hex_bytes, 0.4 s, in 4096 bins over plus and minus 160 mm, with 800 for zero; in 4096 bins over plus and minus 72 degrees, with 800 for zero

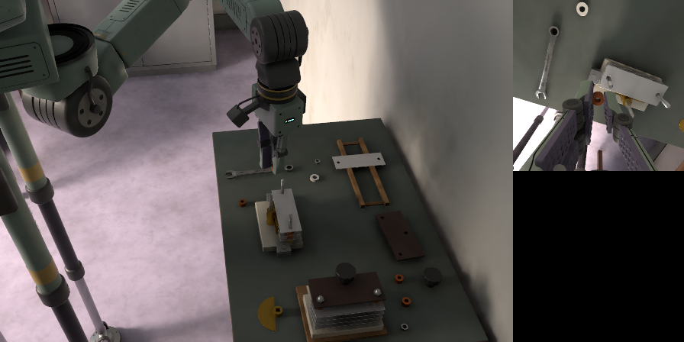R 28 633 697, 0 100 0, 46 0 -89, 12. Base. Camera 1528, -1 69 73, 100 1 0

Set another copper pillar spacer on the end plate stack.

85189F860800800800ECE800800800
